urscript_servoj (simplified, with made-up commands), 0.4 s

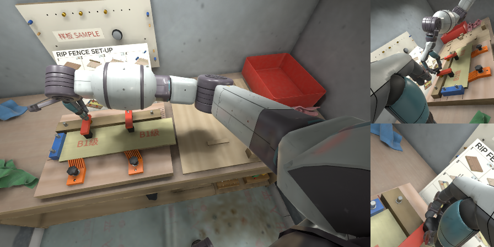R joints 77 15 -71 94 30 -84 61, 728 146 131, -1 1 -100, 99 16 -1, 21, tips 21 38 152, 35 81 154, 9 78 154. L joints 84 77 -74 79 144 -74 -87, 635 511 242, 9 -33 -94, -22 91 -35, 119, tips 21 14 152, 30 -130 154, 6 -130 154. Torso joints 528. Base. Head -27 54. Camera 142 -34 655, 53 -27 -81, -46 -89 0
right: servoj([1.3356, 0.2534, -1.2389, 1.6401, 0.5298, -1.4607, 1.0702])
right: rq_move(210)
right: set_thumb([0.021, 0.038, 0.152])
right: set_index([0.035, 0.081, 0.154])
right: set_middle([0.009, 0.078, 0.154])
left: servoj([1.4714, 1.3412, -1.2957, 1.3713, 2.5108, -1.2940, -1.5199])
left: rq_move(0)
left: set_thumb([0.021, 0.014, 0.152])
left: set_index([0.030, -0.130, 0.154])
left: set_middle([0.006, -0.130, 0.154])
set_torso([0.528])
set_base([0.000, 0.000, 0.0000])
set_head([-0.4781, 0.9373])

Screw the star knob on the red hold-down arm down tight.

right: servoj([1.3390, 0.2153, -1.2461, 1.6271, 0.4617, -1.5818, 1.2294])
right: rq_move(205)
right: set_thumb([0.022, 0.037, 0.153])
right: set_index([0.034, 0.083, 0.154])
right: set_middle([0.009, 0.079, 0.154])
left: servoj([1.4756, 1.3434, -1.2941, 1.3809, 2.5068, -1.2895, -1.5122])
set_base([0.000, 0.000, -0.0001])
set_head([-0.4770, 0.9374])
